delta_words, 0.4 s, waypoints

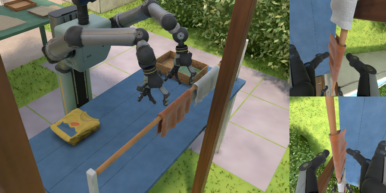R 90 770 966, 30 94 -14, -74 33 58, 45, tips 0 -32 145, 23 102 130, 0 31 147, -23 102 130. L 227 775 1139, 17 93 -31, 77 -32 -55, 44, tips 0 32 145, 23 -103 129, 0 -30 147, -23 -102 129. Base. Camera 1908, 2 61 79, 100 -3 0

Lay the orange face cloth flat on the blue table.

R right 7 down 3 near 12 tipnear 1 tipright 1 open 1t500500500i500501499m500500500r500500500 L right 8 down 3 near 11 tipaway 0 open 1t500500500i500500500m500500500r500500500 B500500500
